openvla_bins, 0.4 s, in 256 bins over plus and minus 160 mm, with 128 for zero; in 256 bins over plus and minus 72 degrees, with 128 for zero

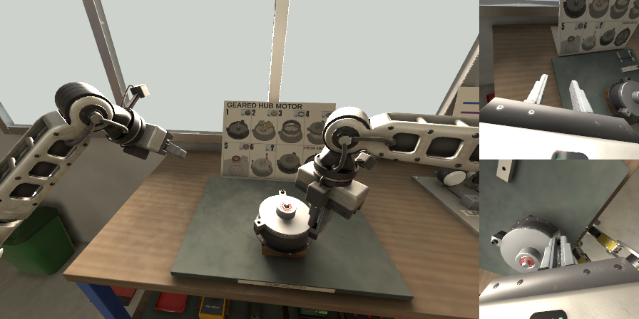R 164 134 398, 0 86 51, 60 41 -69, 9. L -169 -21 481, 34 29 89, 88 24 -41, 44. Base. Camera 441, 0 -86 -51

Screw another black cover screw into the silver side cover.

128 128 128 128 198 170 44 128 128 128 128 128 128 101 128 128 128
